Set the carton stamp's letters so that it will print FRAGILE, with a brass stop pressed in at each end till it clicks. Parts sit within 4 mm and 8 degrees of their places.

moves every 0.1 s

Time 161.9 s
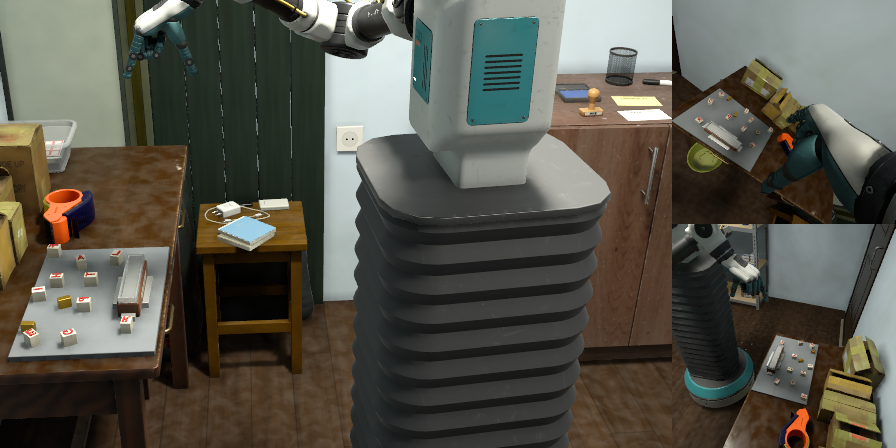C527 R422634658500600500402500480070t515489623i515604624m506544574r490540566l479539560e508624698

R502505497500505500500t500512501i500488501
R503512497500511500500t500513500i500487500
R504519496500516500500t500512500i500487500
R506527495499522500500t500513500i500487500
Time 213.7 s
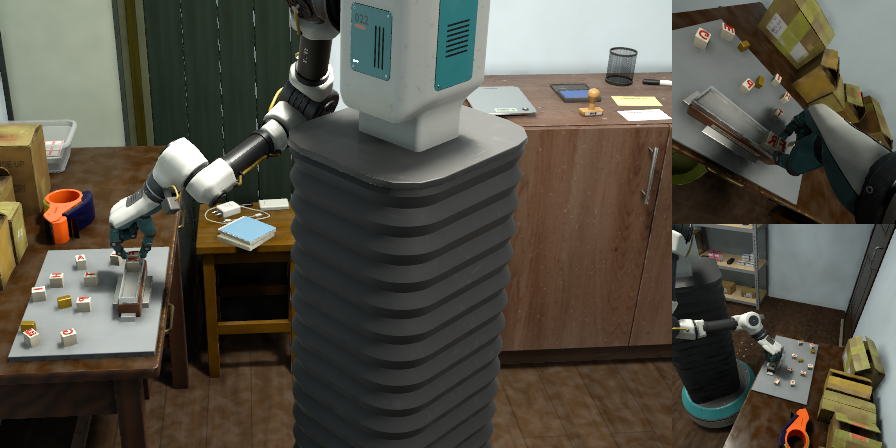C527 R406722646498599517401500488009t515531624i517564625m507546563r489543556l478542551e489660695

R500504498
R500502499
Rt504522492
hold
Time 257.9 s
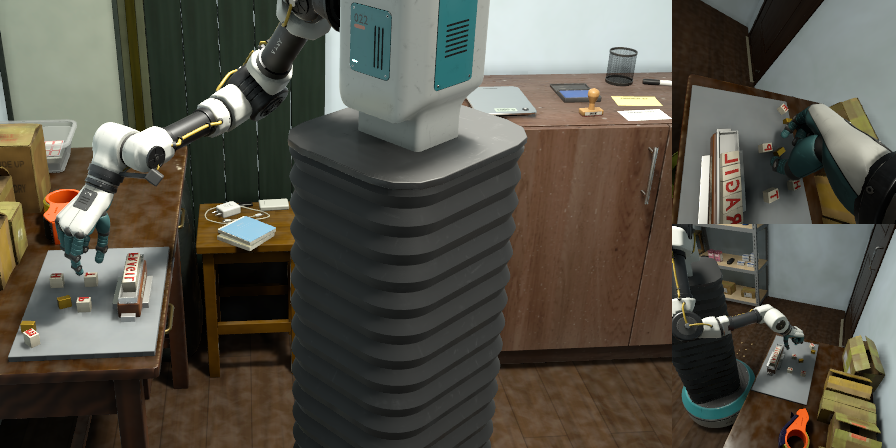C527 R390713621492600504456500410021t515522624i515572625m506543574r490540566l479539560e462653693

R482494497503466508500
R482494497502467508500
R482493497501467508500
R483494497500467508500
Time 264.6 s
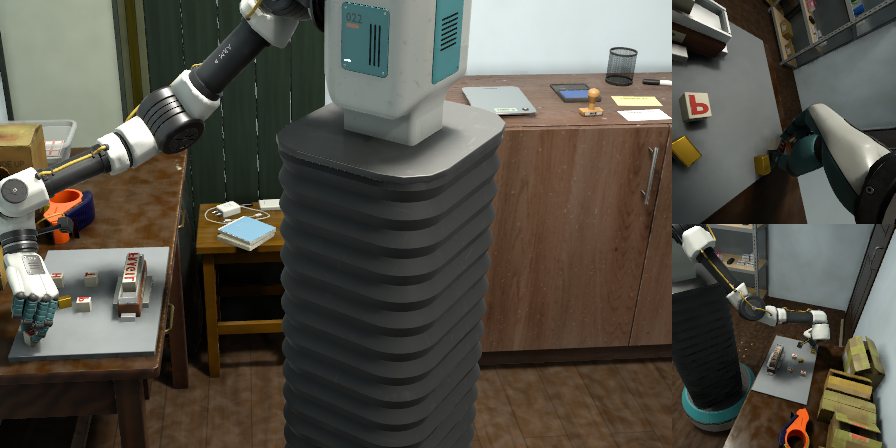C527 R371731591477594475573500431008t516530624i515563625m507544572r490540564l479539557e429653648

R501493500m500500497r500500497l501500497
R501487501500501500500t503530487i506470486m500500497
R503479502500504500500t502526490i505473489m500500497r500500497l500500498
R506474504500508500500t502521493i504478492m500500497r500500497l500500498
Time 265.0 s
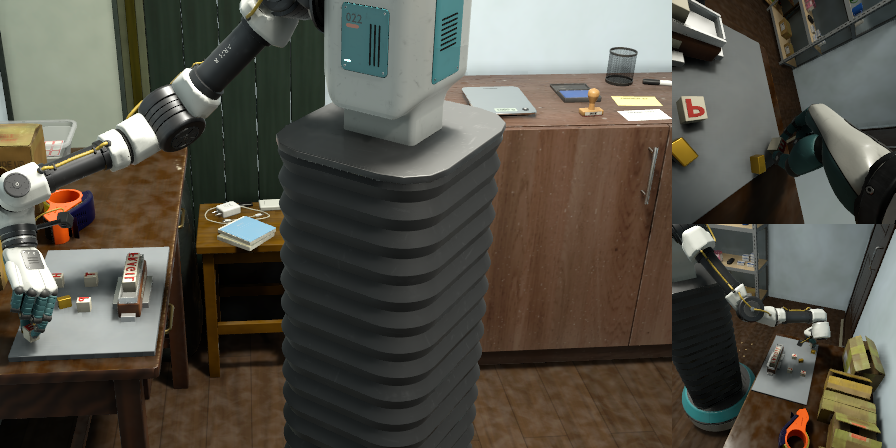C527 R371727591476594476571500430008t516531624i515563625m507544569r490540561l479539554e429653652

R511477506500515500500t501516495i503482494m500500497l500500498
R516484509500522500500t501512497i502486496m500500497r500501497l500501498
R520490510500528500500t500509498i501490497m500500497
R520492510500530500500t500508498i501491498
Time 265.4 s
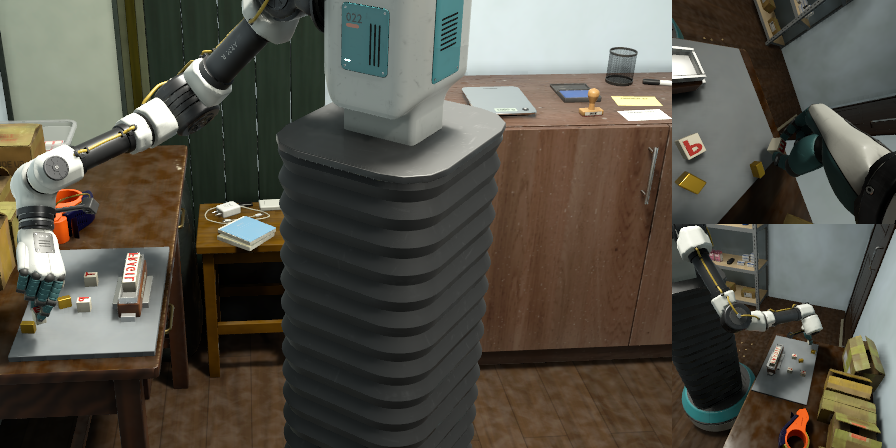C527 R375721595471594484551501414009t515529624i515563625m507544565r490541557l479540552e434652670

R520493509500529500500i501492498m500501498r499501499l500501499
R518494508499528500500t501510497i502491497
R517494507499527500500r499502499l500501499
R516494507499527500500
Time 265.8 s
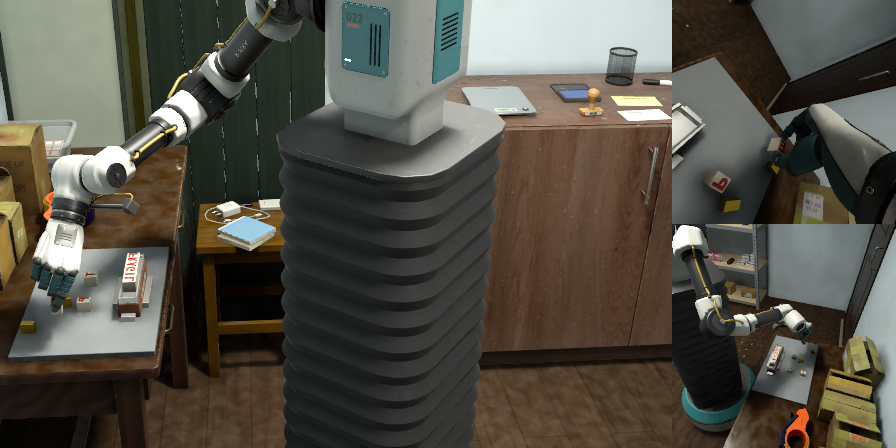C527 R382719599466594495516500401010t515529624i516564625m507545563r490542556l478541551e442652683

R517494508500527500500t502514496i502486496
R517494509500529500500t502523492i503477491m500500501l500500501
R518493510500532500500t504530488i505471487
R519493511500535500500t503529488i505472488
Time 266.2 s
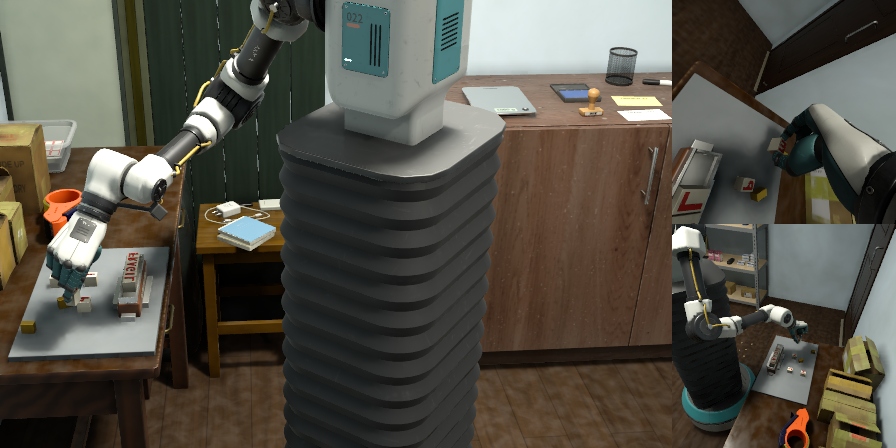C527 R389717603467594507478500402009t515530624i515563625m507545563r490543556l478542551e454657687

R521493512501537500500t503528490i505473489m500500499
R521493512501539500500t503525491i505475490l501500499
R521493513501539500500t503523492i503477491
R521495513500539500500t502518494i503482494
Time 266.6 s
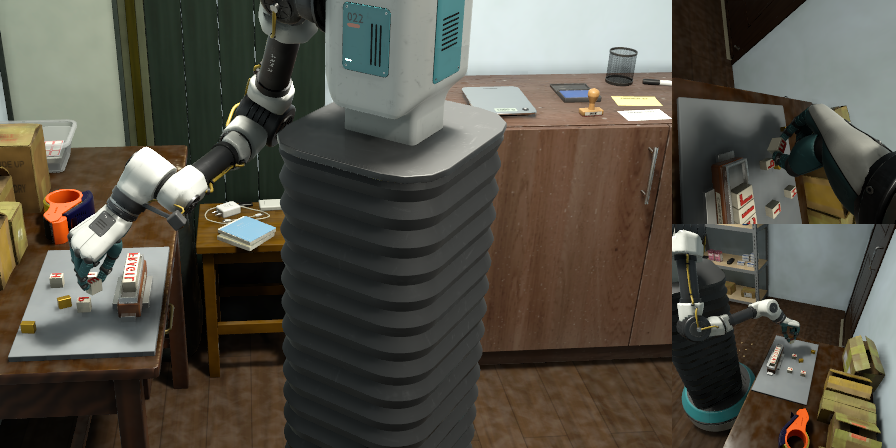C527 R397715609475594522434500425008t515530624i515563625m507545563r490543556l478542551e470665682

R521497513501539500500t501513496i502486496
R520499513501539500500t501509497i502490497
R519499512501537500500t501507499i501492498
R517501512501533500500t501506499
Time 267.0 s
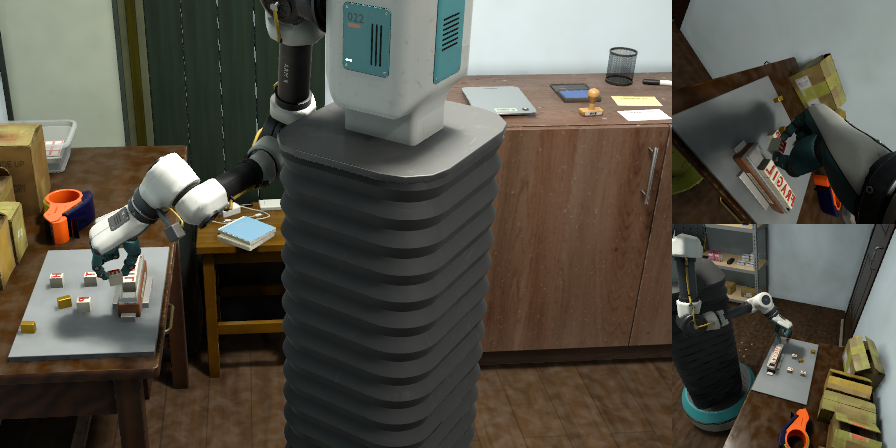C527 R405714615489594531406500467010t515529624i515564625m507545562r490543556l478542551e483671671

R512502508501524500500t501510498i501490497
R508504505501515500500t501512497i501488497
R504503501501507500500t501513497i502488497
Rt501512497i502489497
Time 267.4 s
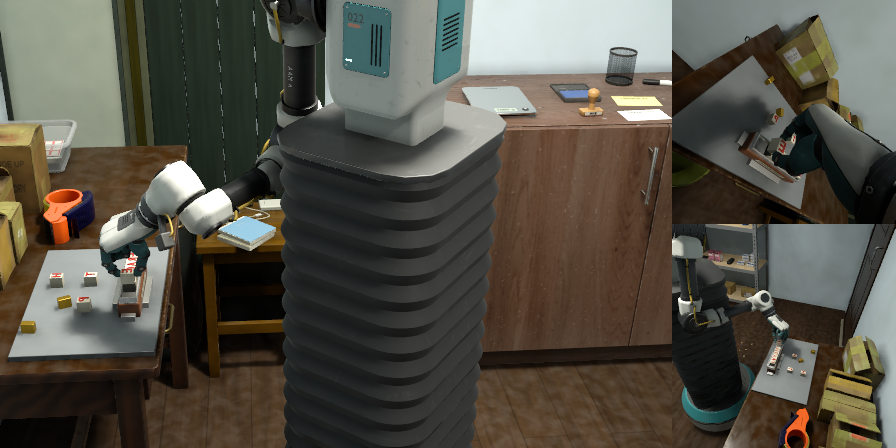C527 R409715618497594533401500490010t515529624i515563625m507545562r490543556l478542551e486672666

Rt501509497i502490497
Rt501507498i501493498
Rt500505499i500494499m500500502r500500501l500500501
Rt500506499m500500503r500500502l500499502
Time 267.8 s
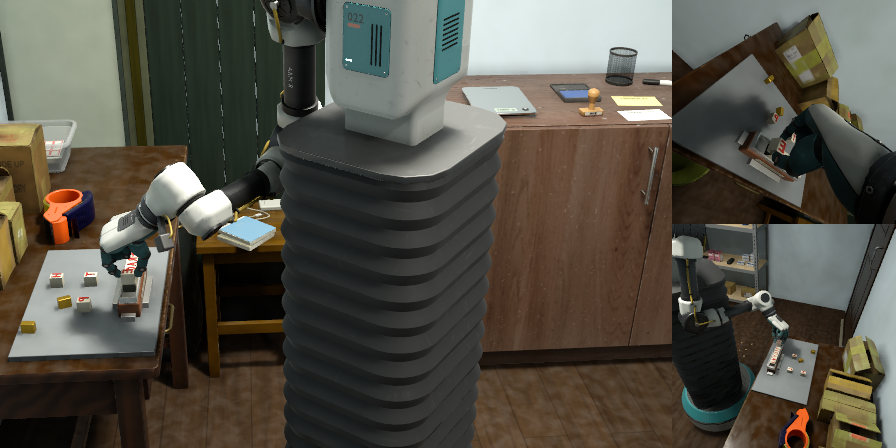C527 R409715618497594534400500490010t515529624i515564625m507545563r490543556l478542551e486672665

R500499499t501509498i501491498m500500502r500500501
R499500499t501507498i501492498l501500500
Rt501505499i501494498l501500500
R500499498t500504499i501495499m500500501r500499501l501500501
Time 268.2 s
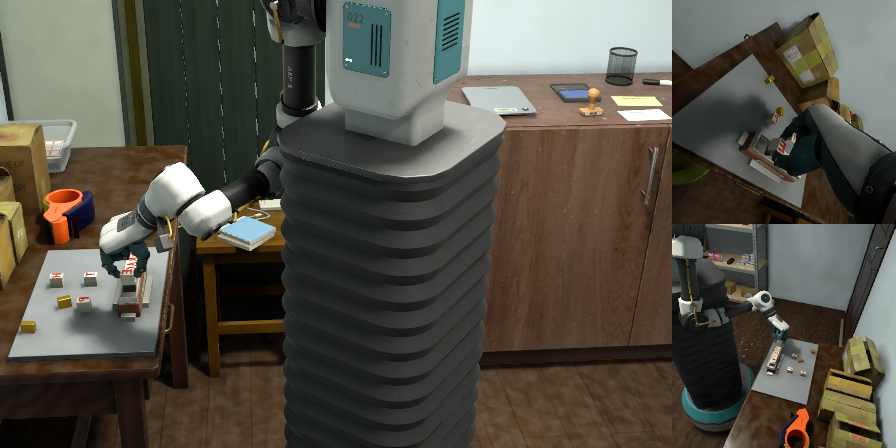C527 R408716618497594534400500490010t516529624i515564626m507544565r490542557l478541552e486672665

Rt500503499i501497499m499499503r500499502l501499502
Ri500497499m499499504r500499503l500499503
Ri500497499r500499503
R500500500t500505499i500495499m500500503l500500502
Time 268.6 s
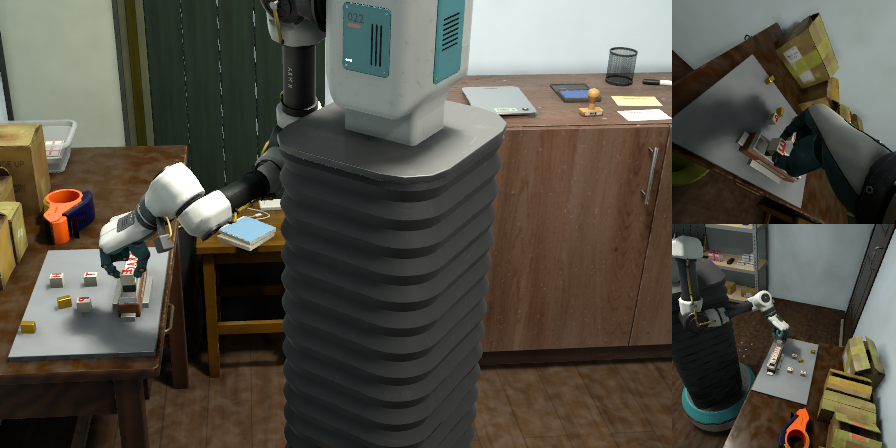C527 R409716618497594534400500490010t515529624i515564626m506543568r490541560l478540555e486672665

R500502500500498500500t500509498i501490497m500500501r500500501
R500505501t501515496i502484495m500501499r500501499l501500499
R500507500t501518495i503482494m500500497r500501497l501501498
R500508500i503483495m500500497
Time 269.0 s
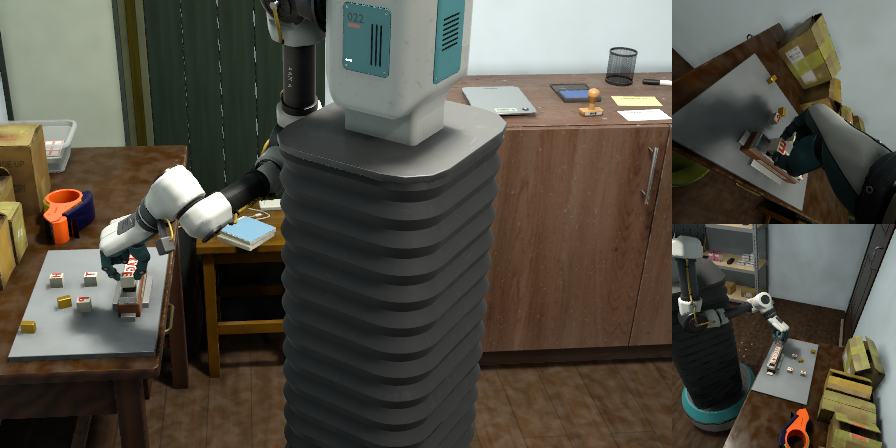C527 R408718618496594534401500489009t515530624i515563625m506544568r490542560l479540555e486672666

R500509500t502516495i503484495m500500497r500501497l500501498
R501509500t501514496i502486496m500500497r500501497l500500498
R500508500t501511497i501489496m500501498l500501498
R500506500t501508498i501491497m500501498
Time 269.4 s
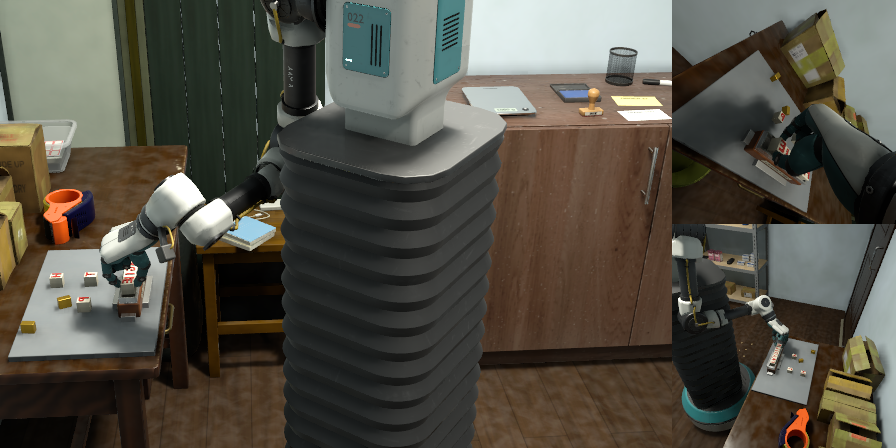C527 R408721618496594534401500489009t515530624i515564625m506544564r490543557l478541552e486672666

R500504500t501506499i501493498m500501499
Rt501507498m500500501r500500501
R501500499t501512497i502489497m500500501
Ri502488497r500501500
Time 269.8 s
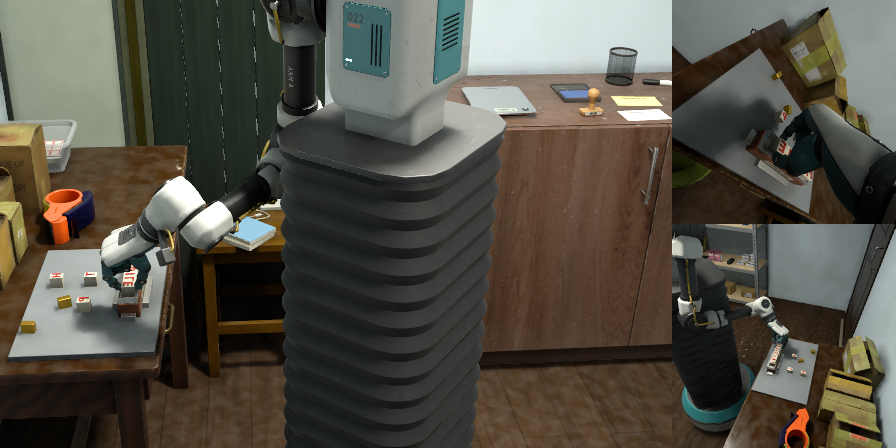C527 R408723619496594534401500489010t515529624i515564625m506544564r490543557l478542551e486672666

Rt501514496i502487496m500501499
hold
Rt501510497i501490497m500500499r500500499
Rt500503499i500497499m500499500r500499500
Rt500499500i500501500m500499501
Rt500497500i500503500
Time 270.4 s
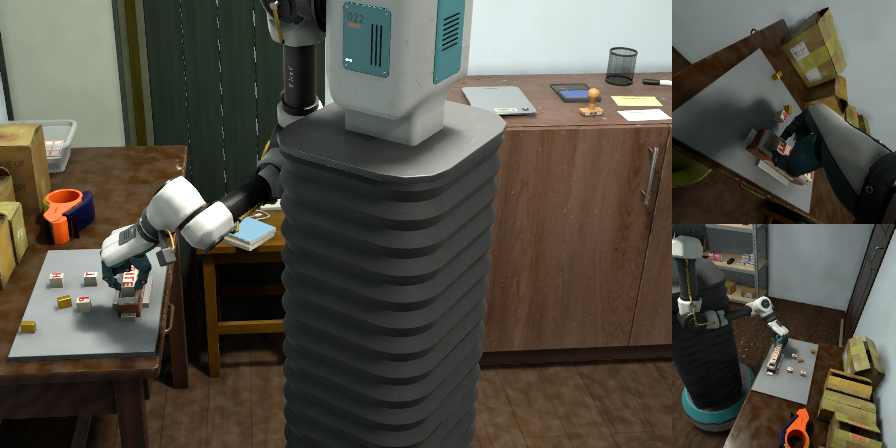C527 R408723619496594534401500489011t515528624i515565625m506544563r490542557l478542551e486672666

Rt500495500i500505500
R500499499t500493500i500508500m500500502r500499504l501498502
Rt500495500i500506500m500499507l500499502
Ri500503500m500499507l501498505
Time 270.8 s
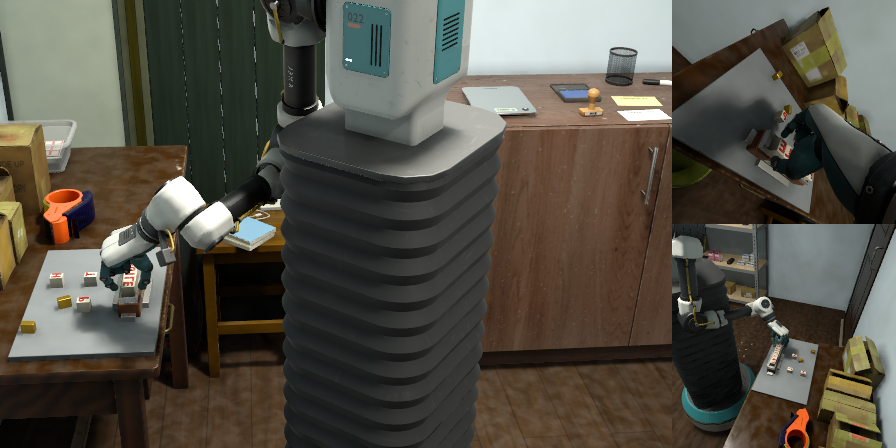C527 R408723619496594534401500489021t515522624i515572625m506543568r490541560l478541553e486672666

R500498499m500499507r500498504l500499503
R500492499m500500504r500498504
R498486498499500500500l500500502
R484483493496501500500m500501502r500500502
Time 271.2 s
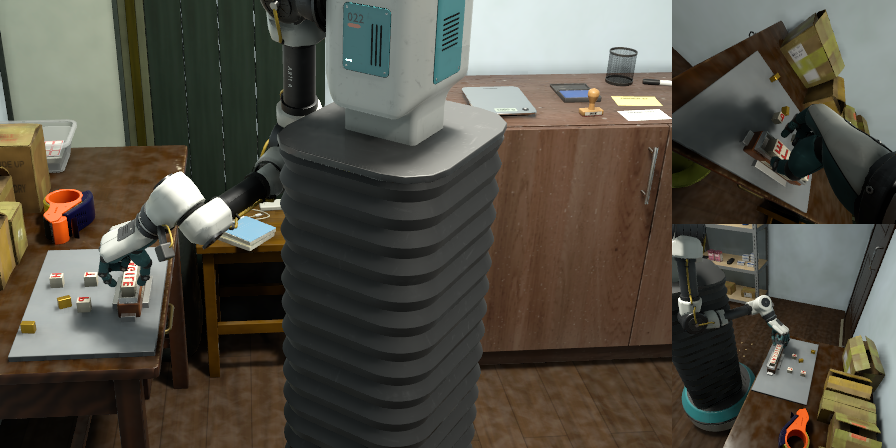C527 R408720618496594533401500489021t515522624i515572625m506543573r490539564l478540557e486672667

R468485487493503500500r500500502
R452491480489504499500l500500502
R446500477488505499500r500501501
R443506477487506499500
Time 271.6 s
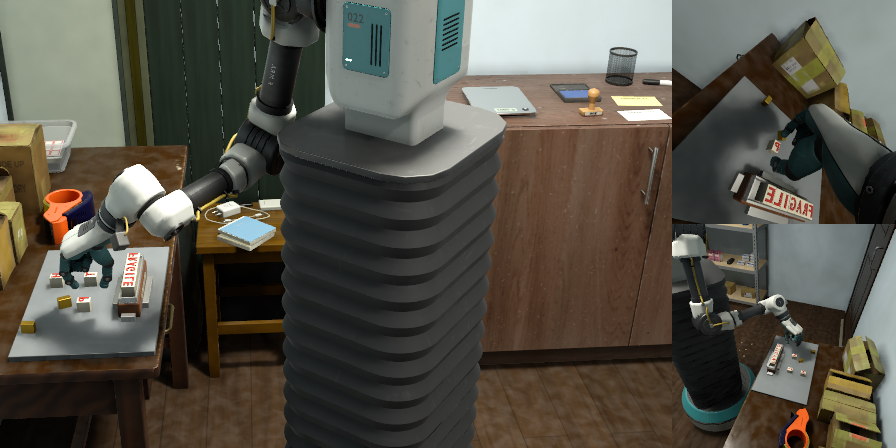C527 R390718610499598520400500494021t515522624i515572625m506544574r490540566l478540559e470671664

R445510477487506500500
R448510479487506501500
R454510481488505501500
R465507485491504501500
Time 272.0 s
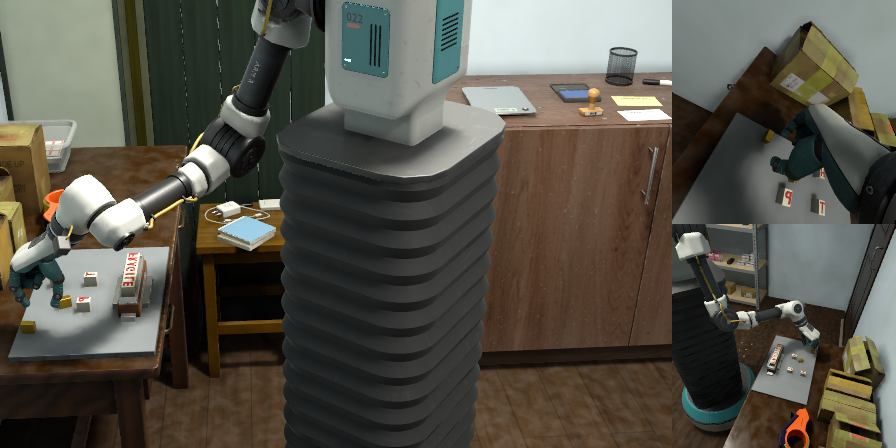C527 R371723602501600504400501502021t515522624i515572625m506544574r490540566l478540559e455668656

R477505490494502501500
R490502495
hold
hold
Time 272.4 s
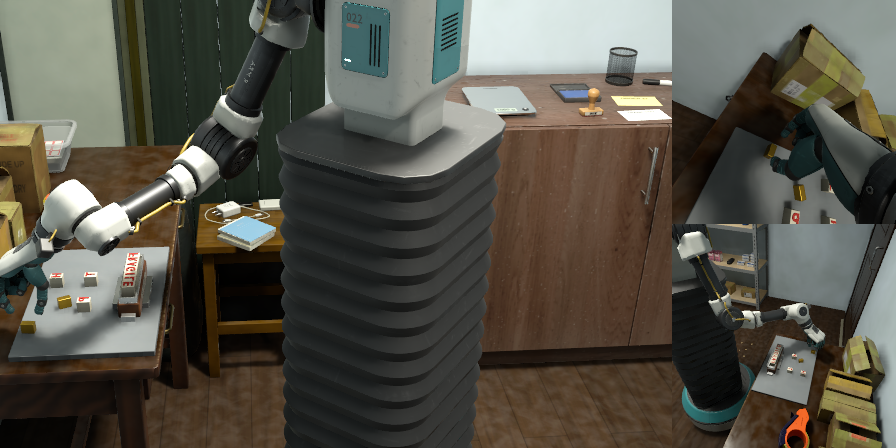C527 R366724600500600500400500503021t515522624i515572625m506544574r490540566l478540559e451667652

hold
R501498500
hold
R501497500
hold
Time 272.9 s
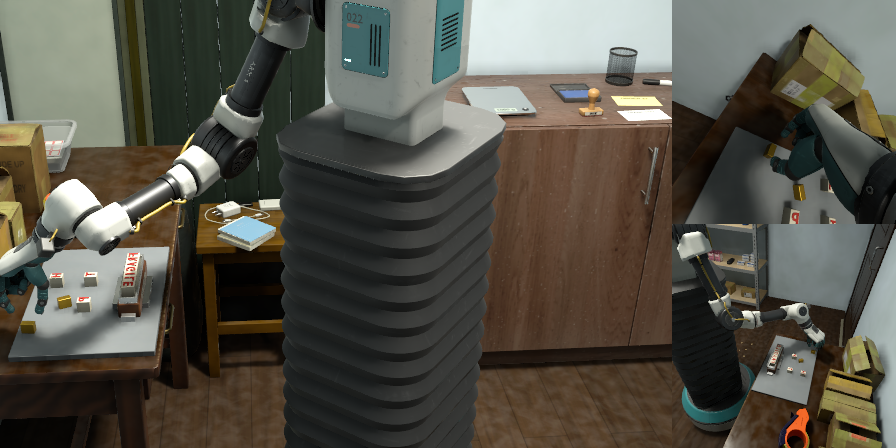C527 R366724600500600500400500503021t515522624i515572625m506544574r490540566l478540559e452667653

hold
hold
R501503500500501500500
R501508500
R502513499500502500500
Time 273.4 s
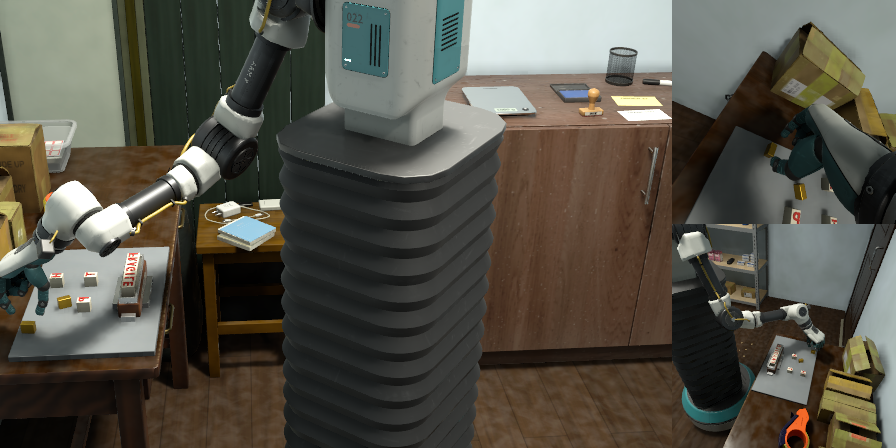C527 R366725600500600500400500503021t515522624i515572625m506544574r490540566l478540559e452668652

R501515499
R501513499
R501510500
hold
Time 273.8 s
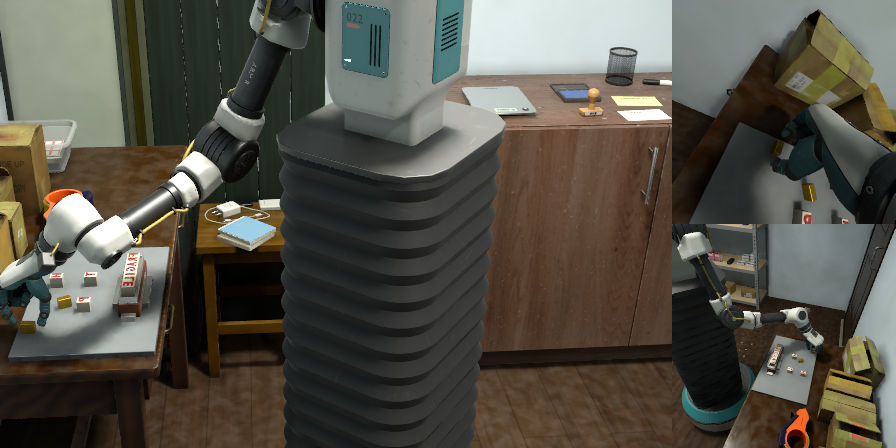C527 R367731600500600500400500505021t515522624i515572625m506544574r490540566l478540559e453668650

R501501500
hold
hold
Rt500504500i500495500
hold
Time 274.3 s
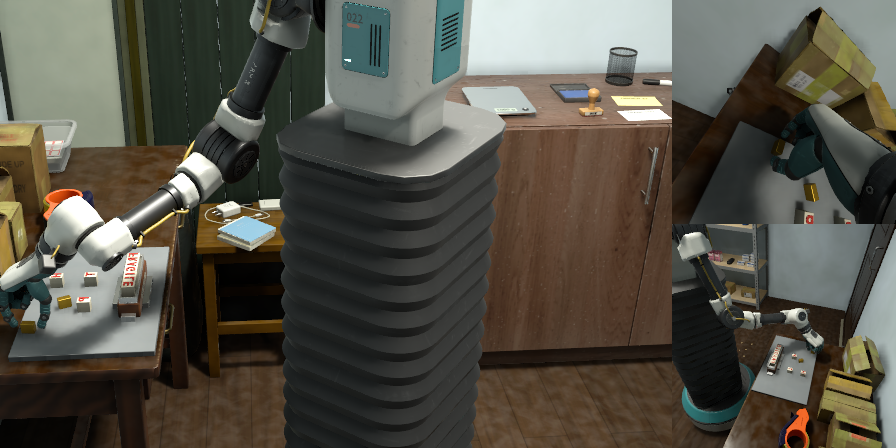C527 R367731600500600500400500505019t515523624i515570625m506544574r490540566l478540559e453668650

Rt500504500i500495500
Rt500503500i500495500
Rt500503500i500496500
Rt500503500
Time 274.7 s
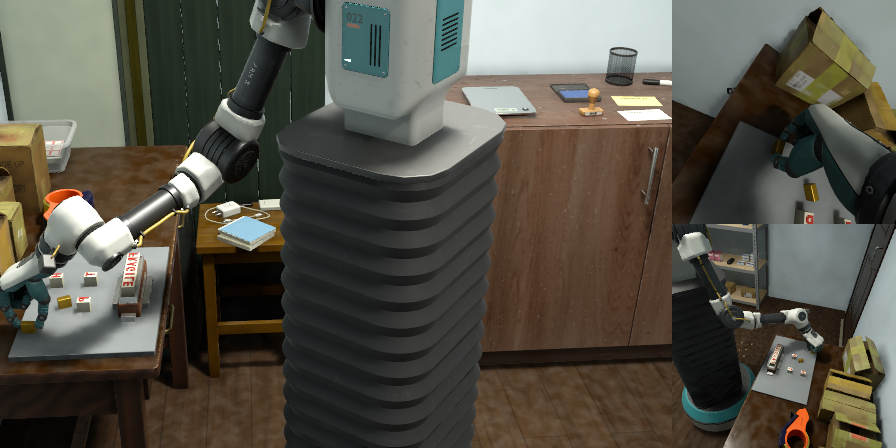C527 R367731600500600500400500505012t515527624i515565626m506544574r490540566l478540559e453668650

Rt499500500
Rt501512497i502486496m500500499r500500499
Rt503527490i505472488m500500497r500500497l501500498
Rt505538482i507463480
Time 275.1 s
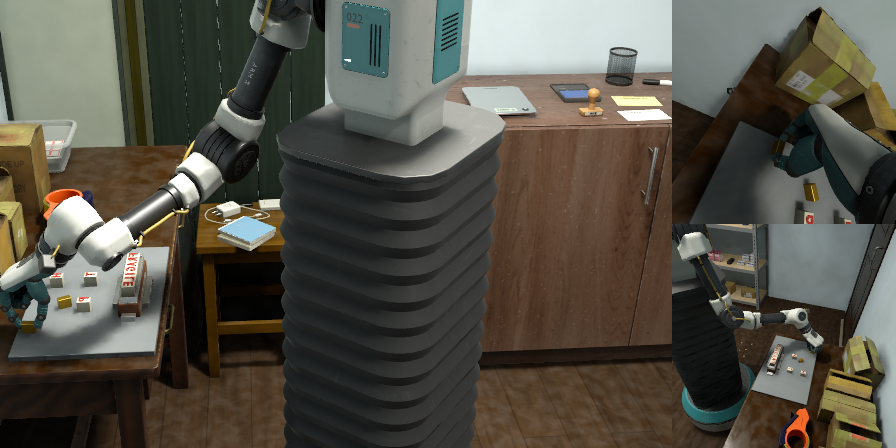C527 R367731600500600500400500505009t515529624i515562625m507544572r490540564l479540558e453668650

R501496500t504535484i507468483m500500497r500500497l501500497
R501491500t503533486i506468485m500500497r500500497
R503483500t503529488i506471487m500500497l500500498
R507475502t502524491i504476490m500500497r500500497l500500498
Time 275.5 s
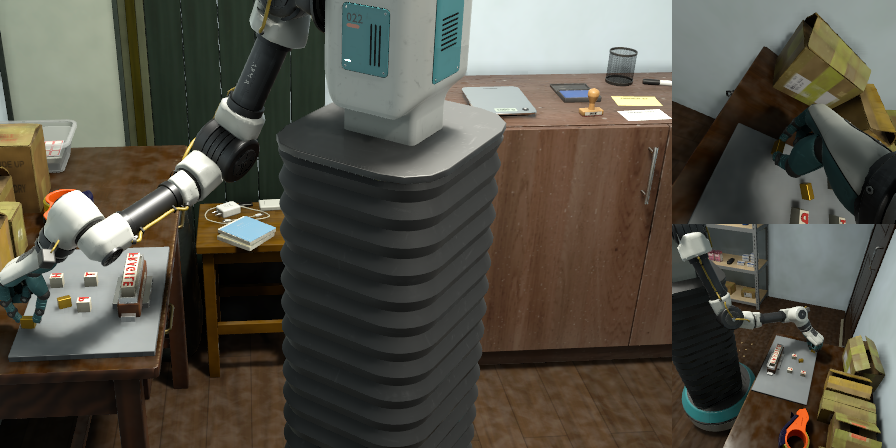C527 R367728600500600500400500505008t515530624i515562625m507544569r491540561l479540555e453668651

R519472506500498500500t502517494i503481493m500500497l500500498
R536474511500496500500t501512497i502486496m500500497r499500497l500501498
R550479515500495500500t501509498i502490497m500500497l500501498
R557482517500495500500t501507499i501492498m500500497r500501498l500501498
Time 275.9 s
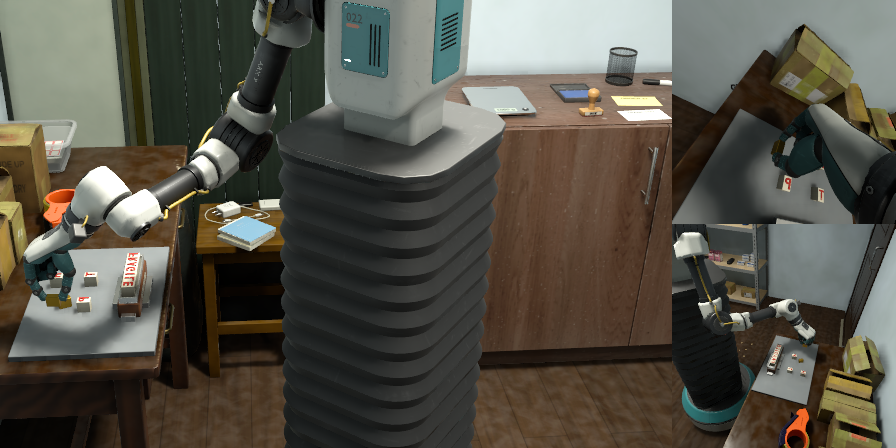C527 R381719605499600500400499500010t515528624i515562625m507544565r490540558l478541553e458668663

R558484518500495500500t501506499i501494499l500501498
R557486518500494499500t501506499i501495499m500501499r500502499l500501499
R552491516500495499500
R545496513501495499500t500504499i500496499m500500501r499501501l501500501
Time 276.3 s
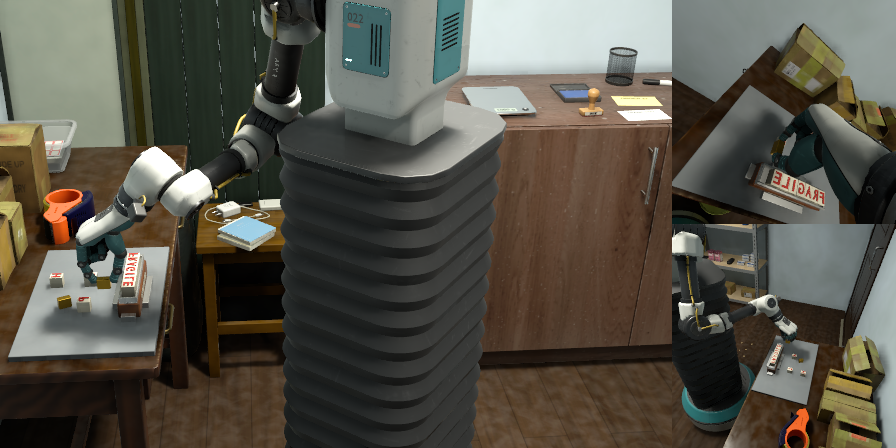C527 R401714612500600500400500493011t515528624i516563626m507545564r490542557l478542552e472667678

R533501509t500503499i500497499m500499503r500500502l501499502
R521503505500498500500t500502499i500498499m500499504r500499503l501499503
R511504502r500499503l500499503
Rt501507498i501494498
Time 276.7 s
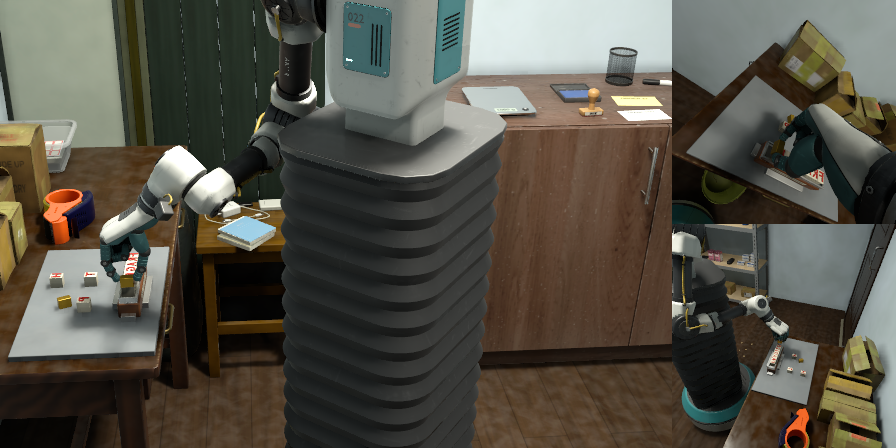C527 R409715615500600500400500491011t515527624i515564625m507544568r490541560l479540555e481666682

Rt501513497i502487496l500499500
Rt502522493i503478492m500500499r500501499l500500499
Rt504533487i506468485m500501498r500501498l500501498
Rm500500497r500501497l501501498
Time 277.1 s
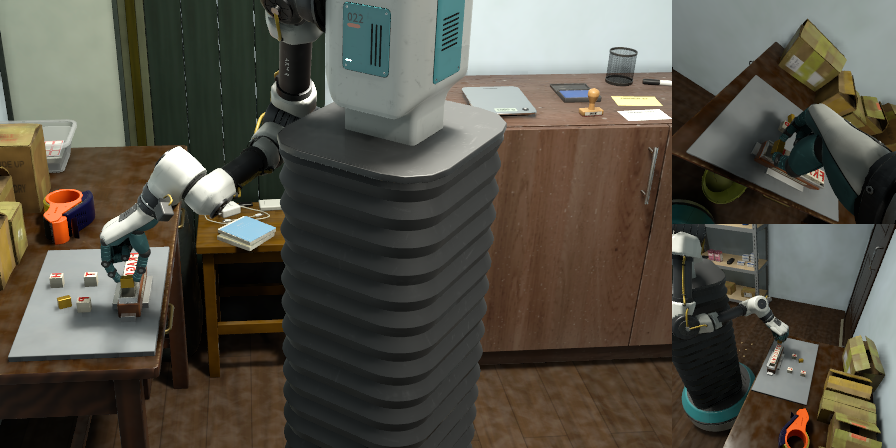C527 R409716615500600500400500491009t515529624i515562625m507544566r490542559l478541554e482666682

Rt503530488i505471487l501501498
R500499498t503526491i505475490m500501497r500501497l500501498
Rt502521493i503480492
R500500498t502515496i503484495
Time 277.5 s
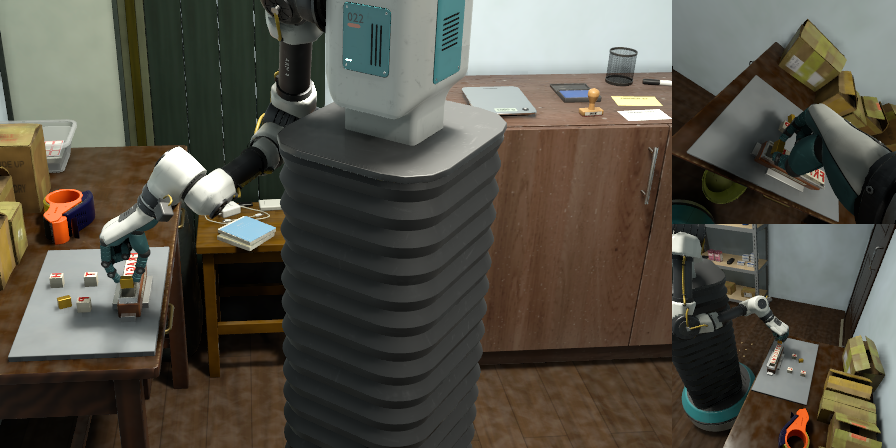C527 R409716614500600500400500491009t515529624i515562625m507545563r490543556l478542551e482666682

Rt501511497i502489497l500500499
Rt501508498i502492498
Rt500506498i500494498
Rt500504499i500496499m500499501r500500501l501499501
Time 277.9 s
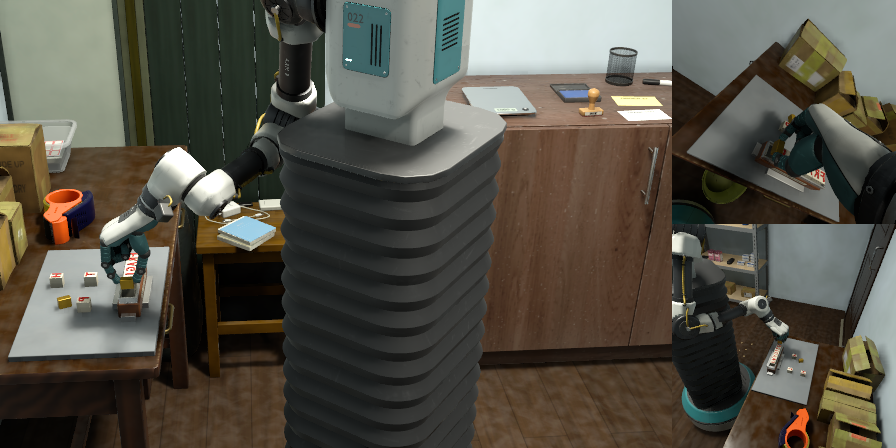C527 R409716614500600500400500491011t515528624i515563625m507545563r490543556l478542551e482666681

R500500499t501503499m499499503r500499502l501499502
R499502499500501500500t501508498i501492498r500499503l501499503
R499505499t501513497i502487496r500500501l500500501
R500506499t501517495i503483494m500500499r500500499
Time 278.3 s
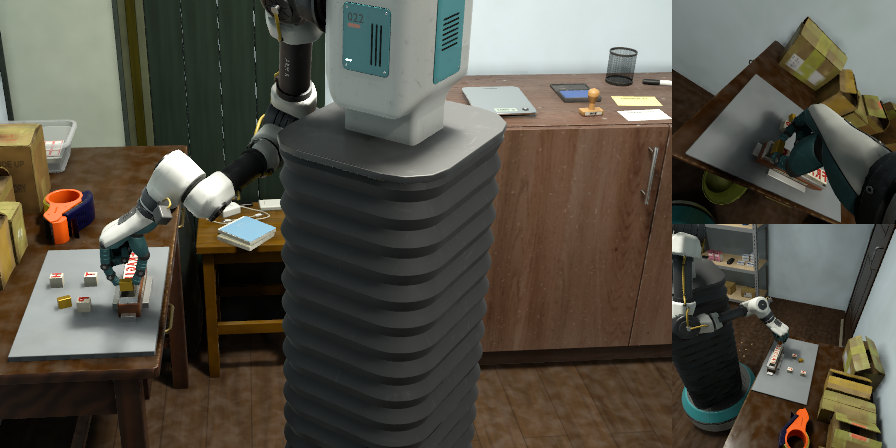C527 R408718614500600500400500492010t515529624i515563625m506544565r490542559l478541553e482666681

R501506500t501518495i503482494m500501498r500501498l500501498
R500504500
R500503500t502517495r499501498
R500502499t502516496i503484495m500500499
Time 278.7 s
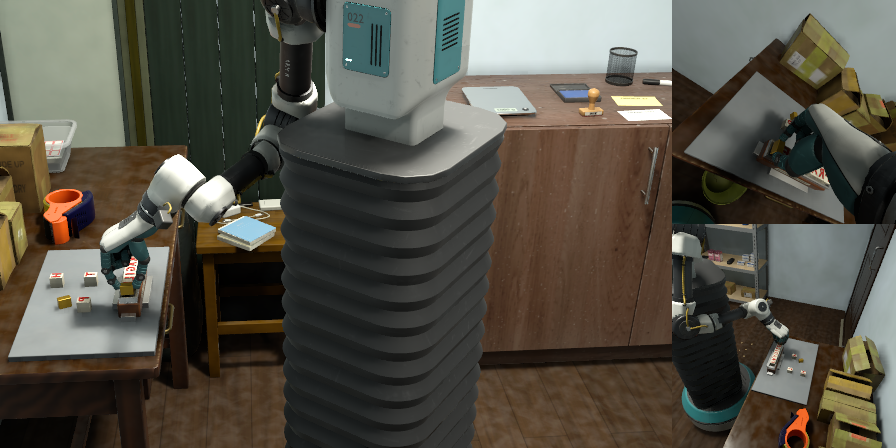C527 R408720615500600500400500492010t515529624i516563625m506545563r490543556l478542551e482667681

R500504499t501513497i502486496
R500506499t501511497i501488496
R500506499t501509498i501491497
R501503499t501507498i501493498
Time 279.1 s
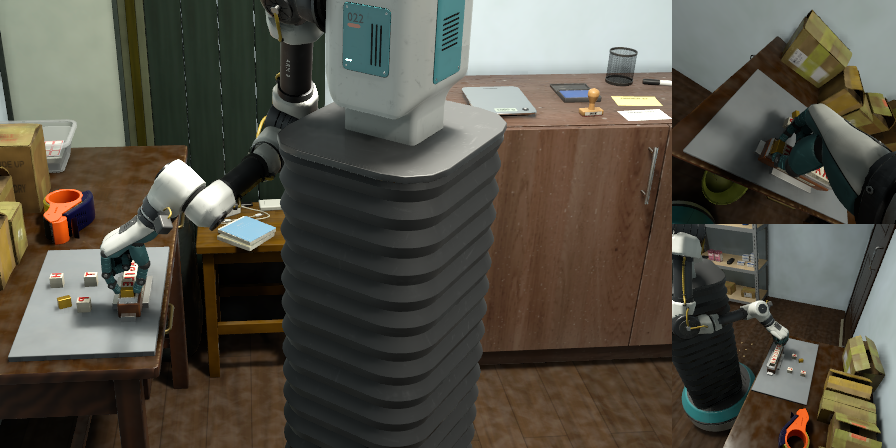C527 R408722615500600500400500492010t515528624i515563625m506545563r489543556l478542551e483667680

R501501499t501505499i501495499m500500501r500500501l500500501
Rt500504499i500495499m500500502r500499502l501499502
Rt500505499m500499503
Rr500499502
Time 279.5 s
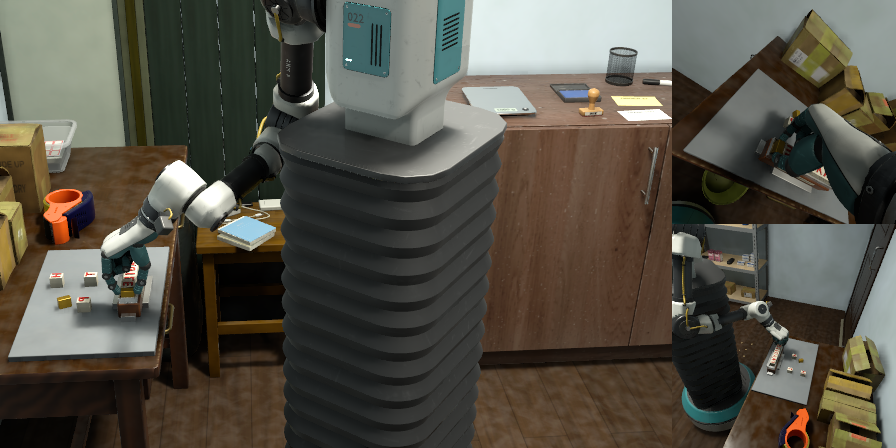C527 R409722615500600500400500492011t515528624i515563626m506544565r490542558l478541553e483667680

Rm500500502
Rt500504499i501495499m500500502l500500501
R500500499r500500501
Rm500500502l500500501
Rt500505499
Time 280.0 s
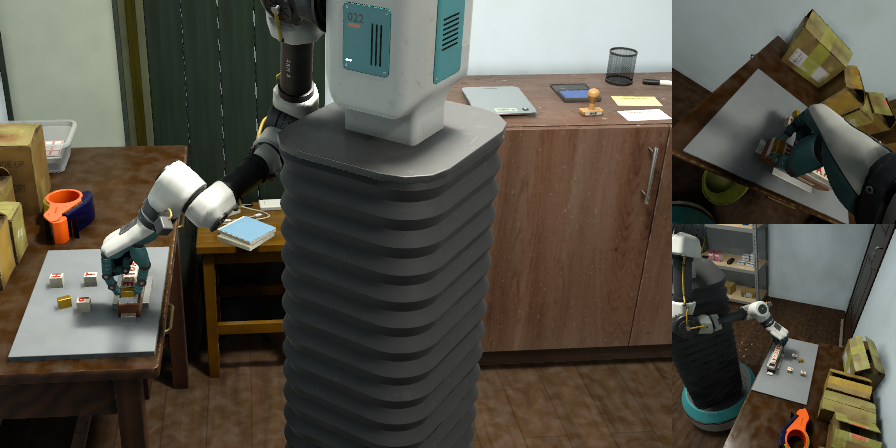C527 R408722615500600500400500492011t515528624i516563626m506544567r490542559l478541554e483667680

Rt500507498i500493498m500501500l501500500
Ri501493498m500500499r500500499l501500499
Rm500500498
R500500499t501506499i501494499
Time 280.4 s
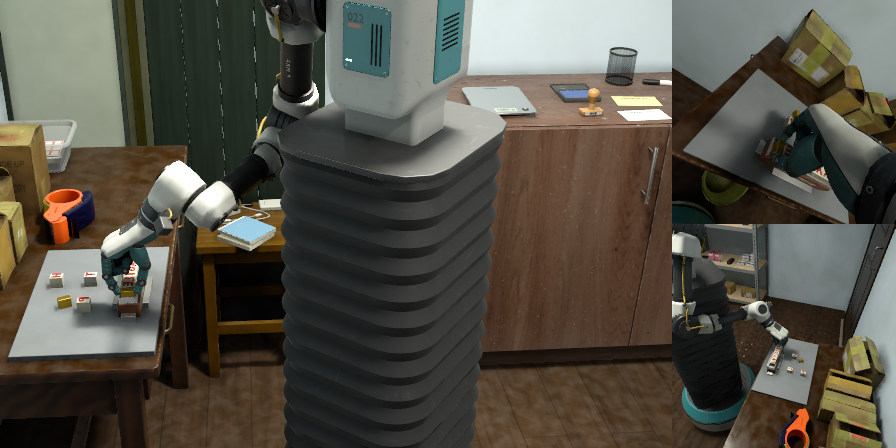C527 R408722615500600500400500492010t515528624i516563625m506544567r490542559l479540553e483667680

Rt500502500i500498500m500501500
Rt500499500i499501500m500500501r500500501l500500501
Rt500497500i499504500
Rt500496500i500505500
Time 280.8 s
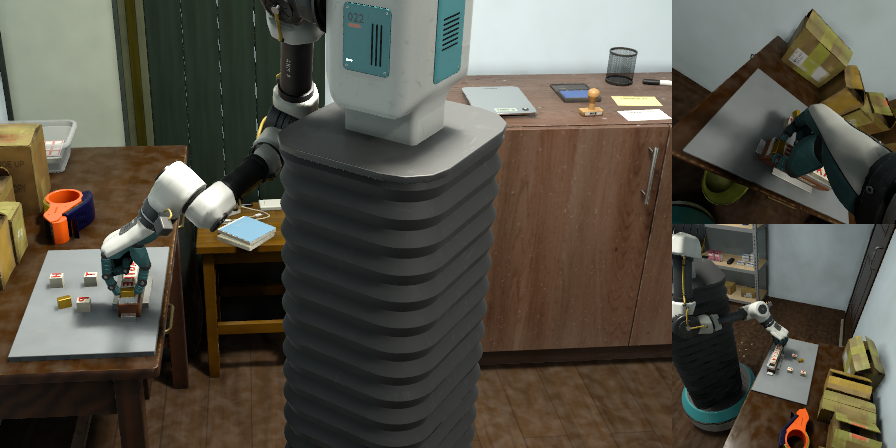C527 R408723615500600500400500492013t515526624i515564626m507544567r490542559l478540554e483667680

Rt500496500
Rt500499500i500504500m500500502r500500502l500500501
Rl500500502
R501498498m500500502
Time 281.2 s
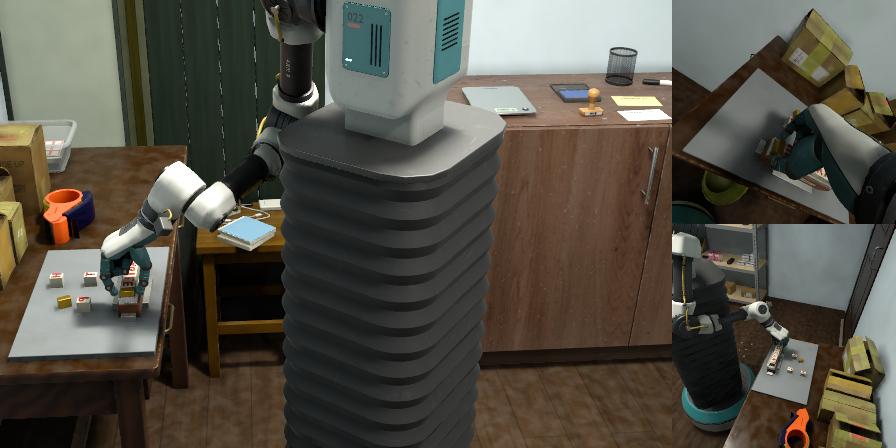C527 R408723615500600500400500492018t515524624i515570626m507544568r490542561l478540555e483667680

R501494498m500500502r500500502
R501490499m500500502r500500502l500500502
R501488499m500500502r500500502
R503489499501499500500m500500502r500500502
